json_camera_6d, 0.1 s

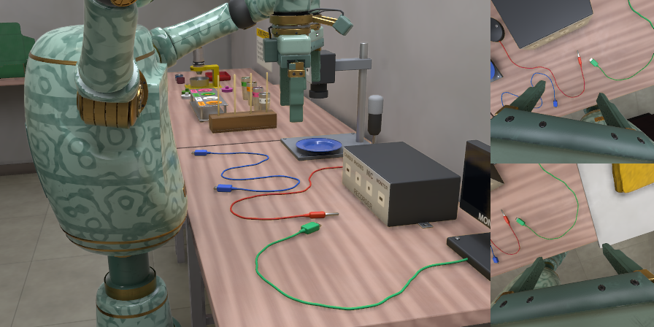R 77 -97 976, 2 95 32, 7 32 -95, 110. L 152 -198 1374, 7 95 30, -40 30 -86, 98. Base. Camera 591, -2 -95 -32
{"right": {"position": [0.077, -0.097, 0.976], "rotation": [0.998, -0.043, 0.054, 0.065, 0.318, -0.946], "gripper": 0.110}, "left": {"position": [0.152, -0.198, 1.374], "rotation": [0.912, 0.061, -0.405, -0.404, 0.304, -0.863], "gripper": 0.098}, "base": [0.000, 0.000, 0.000]}

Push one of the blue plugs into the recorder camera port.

{"right": {"position": [0.077, -0.097, 0.976], "rotation": [0.998, -0.044, 0.054, 0.065, 0.317, -0.946], "gripper": 0.110}, "left": {"position": [0.140, -0.186, 1.388], "rotation": [0.833, 0.102, -0.544, -0.549, 0.277, -0.789], "gripper": 0.096}, "base": [0.000, 0.000, 0.000]}
